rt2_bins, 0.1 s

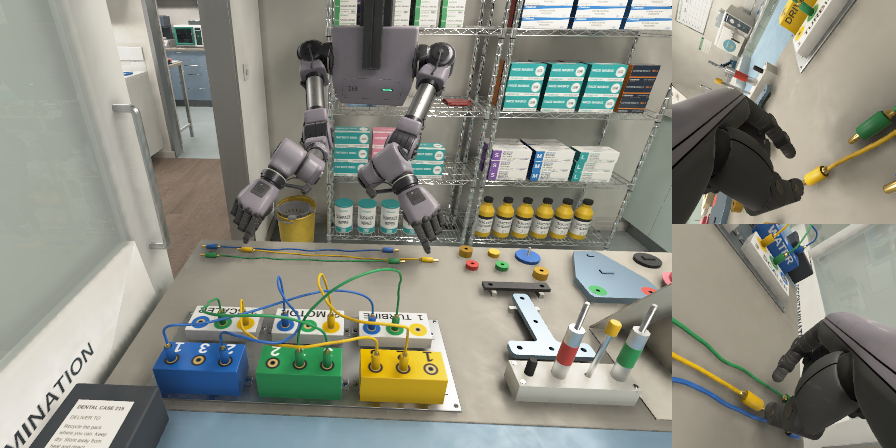R 742 -207 50, 13 -41 -90, 98 -5 17, 10, tips 15 28 124, 22 65 125, 5 43 74, -11 40 66, -27 37 59. L 689 227 50, 2 43 -90, -93 -32 -17, 11, tips 15 -28 124, 22 -64 125, 5 -44 74, -11 -40 66, -27 -38 59. Base. Camera 1503 175 537, -86 -18 -48, -21 98 1

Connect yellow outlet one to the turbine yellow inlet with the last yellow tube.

0 128 128 127 125 128 128 228 128 128 128 128 128 128 128 128 128 128 128 128 128 128 128 128 128 128 131 129 128 225 128 128 128 128 128 128 128 128 128 128 128 128 128 128 128 128 128 128
